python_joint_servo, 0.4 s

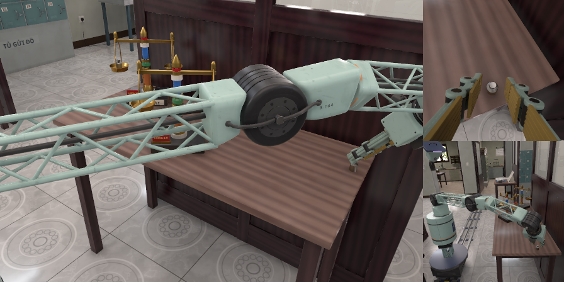R joints 50 79 18 35 91 -103, 874 -700 827, 36 46 -81, 78 -62 0, 44. Torso joints 11. Base. Camera -106 -638 1365, 79 35 -50, 42 -91 2
arm.servo_j([0.870, 1.380, 0.322, 0.611, 1.580, -1.806])
arm.gripper.move(0.044)
torso.move(0.011)
base.move(0.000, 0.000, 0.000)

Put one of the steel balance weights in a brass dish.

arm.servo_j([0.870, 1.391, 0.367, 0.612, 1.533, -1.837])
